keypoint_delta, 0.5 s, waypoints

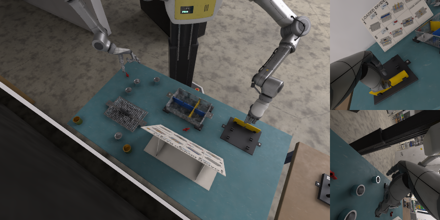R -246 835 798, 33 83 -46, 82 0 58, 74, tips 9 -10 133, 17 112 134, 6 47 80, -11 43 72. L 452 917 440, -5 100 -7, 54 8 84, 8, tips 16 -33 134, 17 -68 135, 6 -47 80, -11 -44 71. Base. Camera 1843, -3 87 49, 100 3 0

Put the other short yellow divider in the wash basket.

R500500500t500500500i500500500m500500501r500500500 L498534498497499495505500506t501493500i500504500m500500500r500500500 B500500500
